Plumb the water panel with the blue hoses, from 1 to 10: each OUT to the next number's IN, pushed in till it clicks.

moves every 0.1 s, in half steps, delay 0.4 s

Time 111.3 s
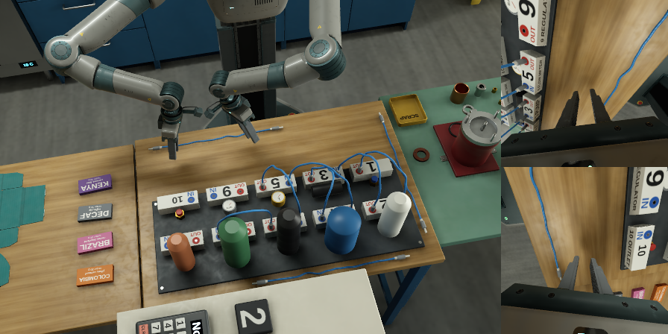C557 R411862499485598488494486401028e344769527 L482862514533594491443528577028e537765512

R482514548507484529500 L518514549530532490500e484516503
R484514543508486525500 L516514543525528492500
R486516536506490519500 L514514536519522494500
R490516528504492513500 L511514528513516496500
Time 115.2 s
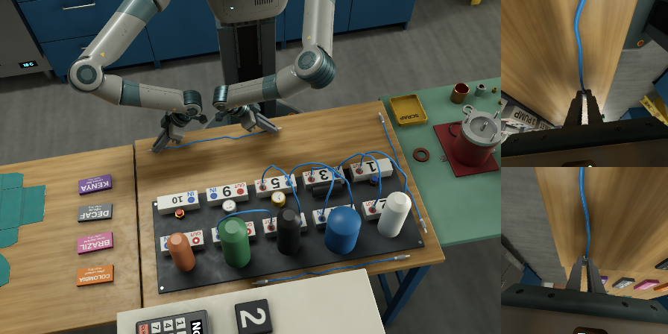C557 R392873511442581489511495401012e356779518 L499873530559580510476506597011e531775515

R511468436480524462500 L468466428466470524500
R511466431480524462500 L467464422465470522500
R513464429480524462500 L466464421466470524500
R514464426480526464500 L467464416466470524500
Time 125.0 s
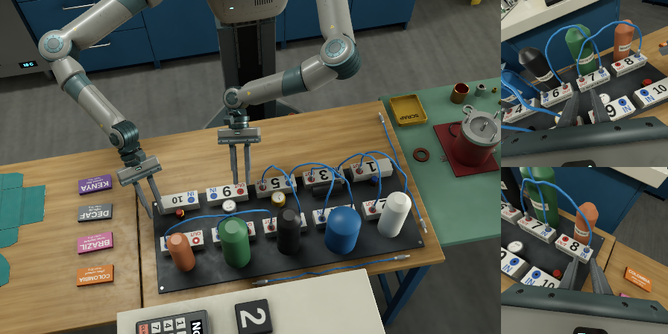C557 R407849432529572438414492450028e336771537 L473844455503564424401512507028e548764513

R488464561512484524500 L539488582505546477500
R488468561512484524500 L546492578505546477500e563442513
R490470560514482523500 L552494576505546477500e566442517
R490470560514482523500 L560498575505548477500e570442522
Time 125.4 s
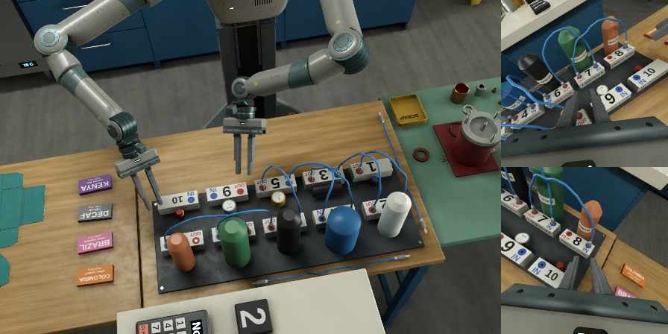C557 R405845439527577442418487445028e333767539 L475841465494565424405521525028e555757513

R490472560514482523500 L566504573505548477500
R491472557512484524500 L573508569505546477500e593468533
R493474557512484524500 L578510565505546477500e611494544
R494476554512482524500 L584512559505546477500e627508556
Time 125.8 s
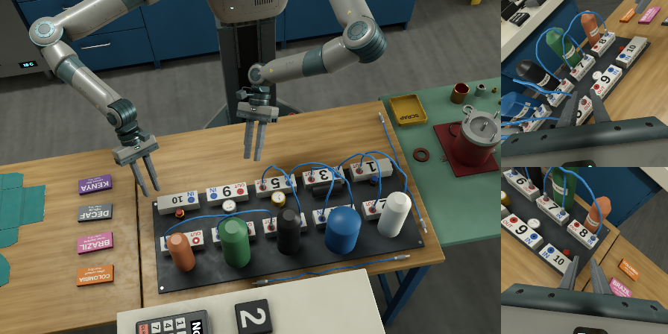C557 R403839448521584449425481437028e331762542 L482839477484568429418531549028e564749515

R496476554514482523500 L588514558505546477500e632512565
R496478554514482525500 L593518554505548477500e629512574
R496478552514482525500 L594518552505548477500e620506579
R496482552512482525500 L598520548505548477500e617496584
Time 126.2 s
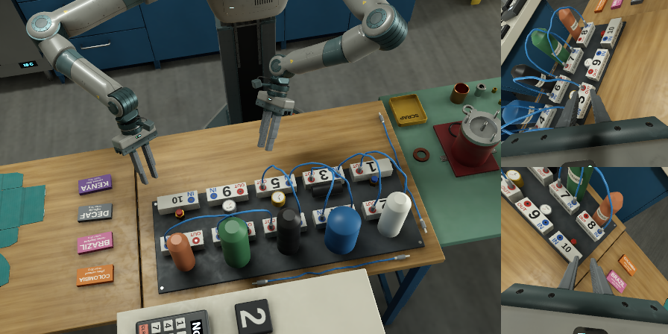C557 R401835457515589457434477429028e330759543 L493840487475573436438539568028e579743519

R495482550512482525500 L601520545506548479500e606490588
R496482547512482525500 L604522542506548479500e593482586
R498482547514482525500 L606522542506546479500e581478583
R498482545514482525500 L607522539505546477500e566472575
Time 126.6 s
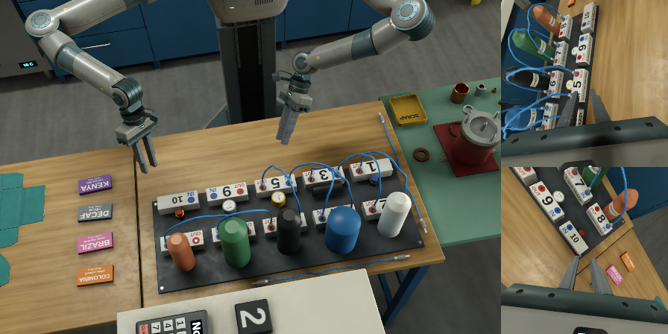C557 R401832465507593465445474421028e331757542 L507843496469578445463543582028e599745530

R497484543514482525500 L607524537505548477500e552462565
R499486542512482525500 L606524535505548477500e539456555
R498486540512482525500 L607522533503548478500e527450546
R498488540512482524500 L605522531504546480500e524456543
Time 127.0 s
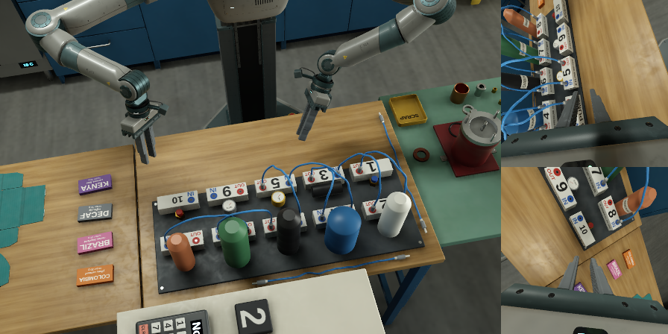C557 R400829473497596472457473414028e332755540 L523847502466583456491543590028e616743544

R500488538512482524500 L602520528504546480500e527472544
R499490536512484524500 L601520526506546479500e529490545
R499490536512482524500 L599520527505546477500e529504545
R498490534514482523500 L600520529505548477500e529512545
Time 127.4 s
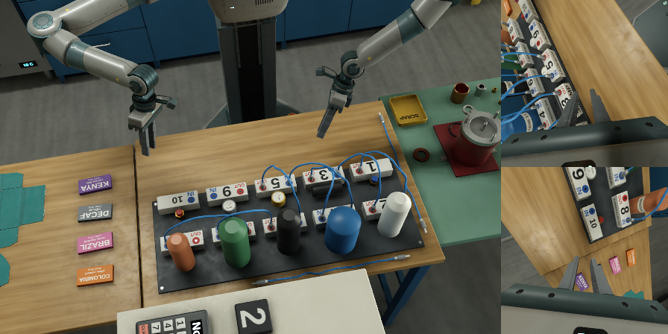C557 R400827479487597478469475408028e335753536 L540851507467589468520540589028e624737554

R498492534514482525500 L598520529505548477500e529520545
R500492532512482525500 L595518528506550479500e533530550
R500494532512482525500 L593518527506550479500e530538547
R501494529512482524500 L590518526506548479500e527544544
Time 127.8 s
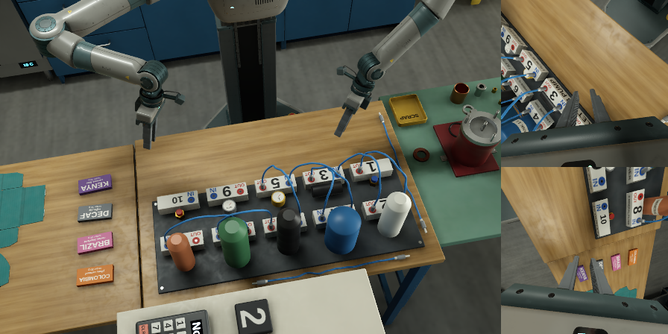C557 R399826485476596482482478404028e338752531 L557854511470593478546534582028e629734562

R500496527512484524500e538486462 L586518525505548477500e523546539
R500496527512484524500e544472461 L581516524505548477500e523546539
R498498526512482524500e546464460 L579516523503548478500e517544534
R498500526512482524500e548462459 L576518522503548478500e512542532
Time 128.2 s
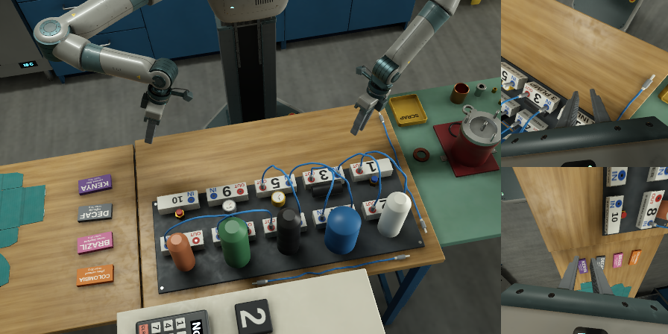C557 R399825490465593486494483402028e343751526 L572858515477596487569526567028e634738570

R498504526512482524500e550464461 L576520522504546480500e512538524
R498510526511484522500e553472462 L572522521504542480500e511538522
R498518526510488518500e546480466 L568526522505536482500e509536520
R499522521508492512500e534494474 L554530518502528487500e508538518
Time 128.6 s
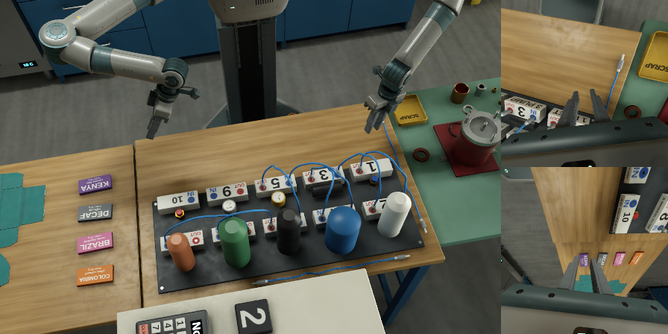C557 R400825494455588489505490401028e349748520 L586861518486599495587515547028e638746577

R499524515e522504483 L538532515501518491500e505532509
R499520509 L524526509e502522506
hold
hold
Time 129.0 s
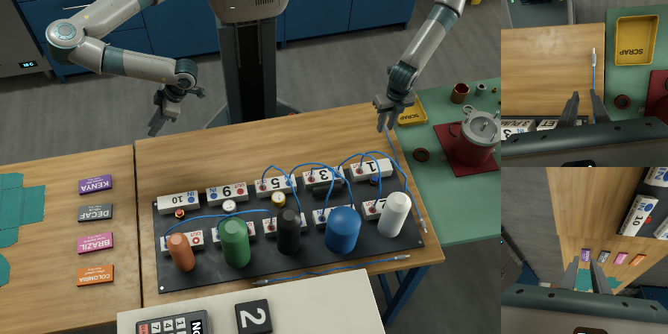C557 R400826497445583489515497401028e356743514 L598864521496600499597504525028e640752582

hold
hold
hold
hold
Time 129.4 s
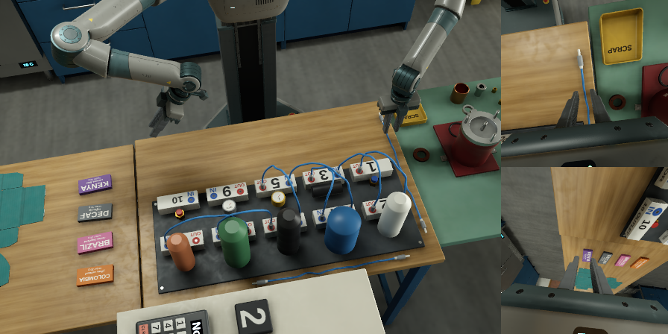C557 R400830499443582490517500401028e359744512 L603869523500600500598500518028e641756584

hold
hold
R496500501 L496498501
hold
R496500501 L496496501
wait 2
L498498501
hold
